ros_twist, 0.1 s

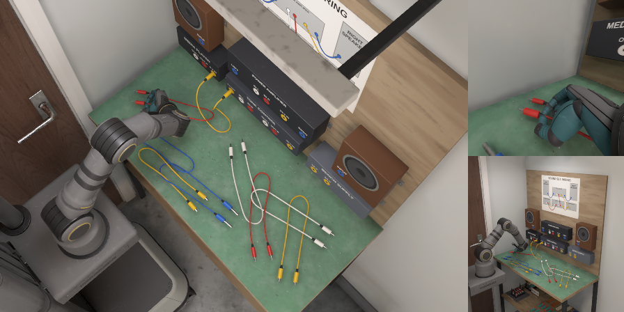R 456 214 18, -39 56 -73, 82 57 0, 0, tips 15 28 90, 16 42 92, 5 36 57. Base. Camera 93 -588 1593, 26 28 -92, 74 -68 0

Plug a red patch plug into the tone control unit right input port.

twist: {linear: {x: 0.005, y: -0.012, z: 0.041}, angular: {x: 0.00, y: 0.00, z: 0.00}}
gripper: {position: 0.000}
thumb: {thumb_x: 0.000, thumb_y: 0.000, thumb_z: 0.000}
index: {index_x: 0.000, index_y: 0.000, index_z: 0.000}
middle: {middle_x: 0.000, middle_y: 0.000, middle_z: 0.000}
cmd_vel: {linear: {x: 0.000, y: 0.000}, angular: {z: 0.00}}
